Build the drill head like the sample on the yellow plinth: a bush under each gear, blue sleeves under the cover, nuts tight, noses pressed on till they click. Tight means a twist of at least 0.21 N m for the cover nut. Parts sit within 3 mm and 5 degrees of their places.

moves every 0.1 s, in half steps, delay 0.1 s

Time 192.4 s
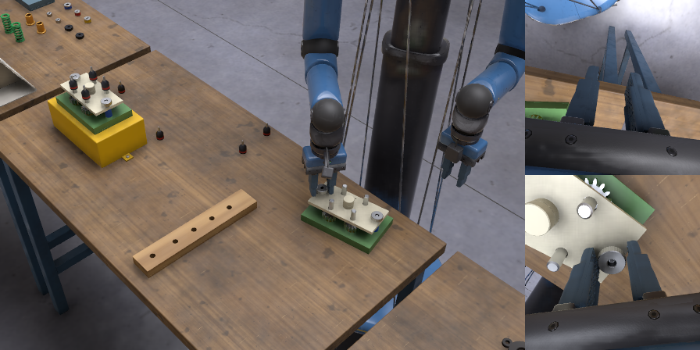C543 R539788544500600500402500482032e540737623 L618777543500600500572500431031e661731608

hold
hold
hold
hold
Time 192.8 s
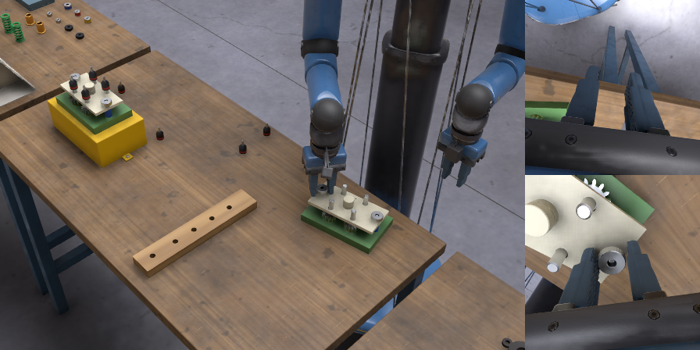C543 R539788544500600500401500483032e540737623 L618777543500600500572500431031e661731608

R500500500500454500500
R500498500500408500500
R500498500500392500500
R500498500500390500500
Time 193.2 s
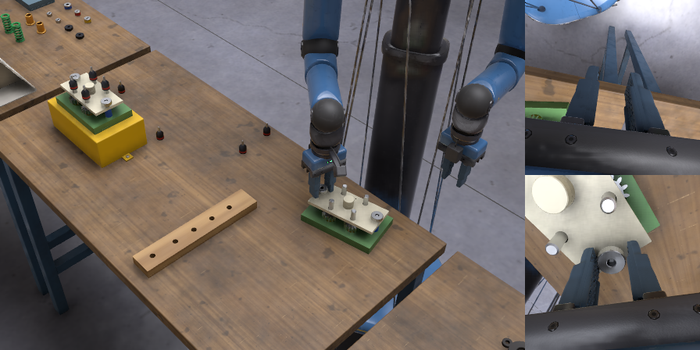C543 R539788544500600500418500442032e540737623 L618777543500600500572500431031e661731608

R500498500500390500500
R500498500500392500500
R500500500500392500500
R500500500500390500500
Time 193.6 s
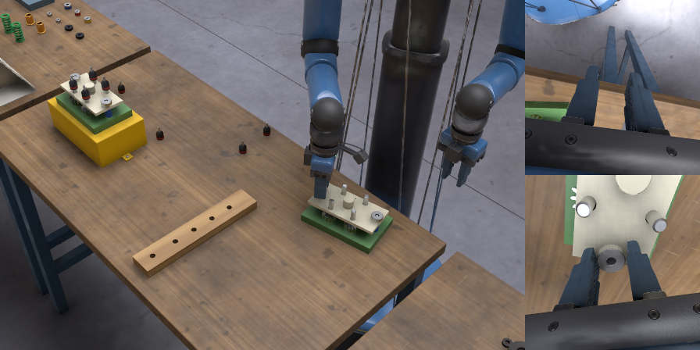C543 R539787544500600500488500401032e540737623 L618777543500600500572500431031e661731608

R500500500500390500500
R500500500500392500500
R502500502500392500500
R502500502500390500500
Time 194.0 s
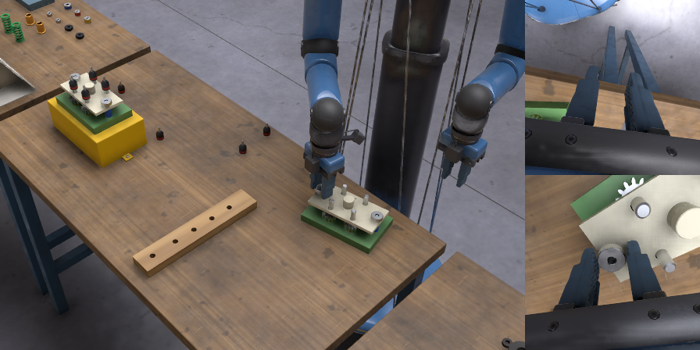C543 R539788544500600500565500424032e540737623 L618777543500600500572500431031e661731608

R500498500500390500500
R498498500500392500500
R500500500500392500500
R500500500500390500500
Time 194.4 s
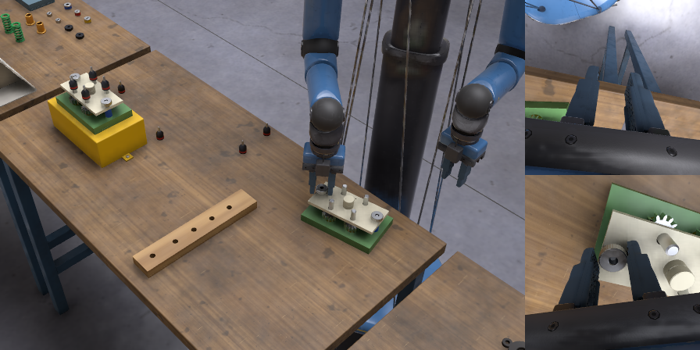C543 R539787544500600500600500497032e540737623 L618777543500600500572500431031e661731608

R500500500500390500500
R500500500500392500500
R500500500500392500500
R500500500500390502500
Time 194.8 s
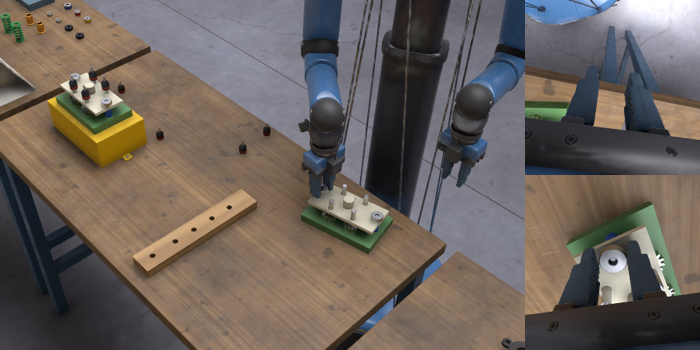C543 R540788544501600500570499572032e540737623 L618777543500600500572500431031e661731608

R500500500500390502500
R500498500500392500500
R500498500500392498500
R500500500500392500500
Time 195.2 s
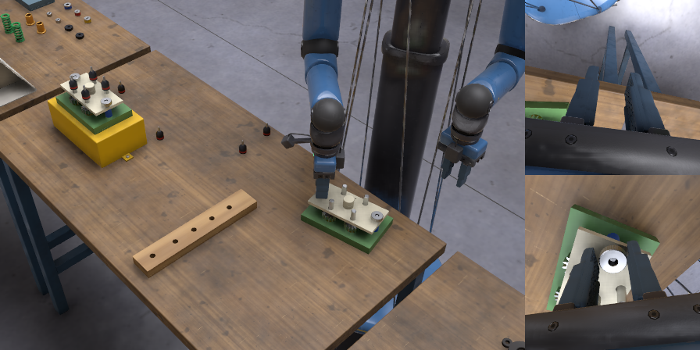C543 R539787544500600501494499600032e540737623 L618777543500600500572500431031e661731608

R500500500498392500500
R500500500500390500500
R500500500500390500500
R500500500500396500467
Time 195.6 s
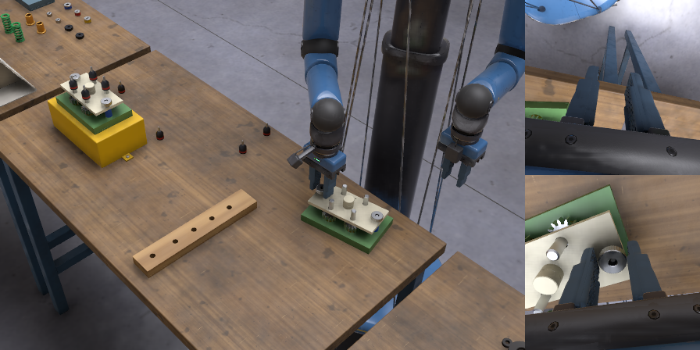C543 R539788544500600500422499563032e540737623 L618777543500600500572500431031e661731608

R500500500500428500500
R500498500500462500500
R500498500500484500500
hold
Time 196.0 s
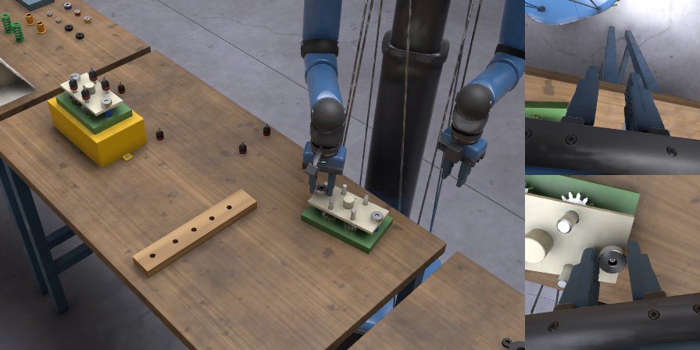C543 R540787544500600500402500521027e540737623 L618777543500600500572500431031e661731608

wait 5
R500500502
hold
hold
R500500502500546500500
R500500502500592500500
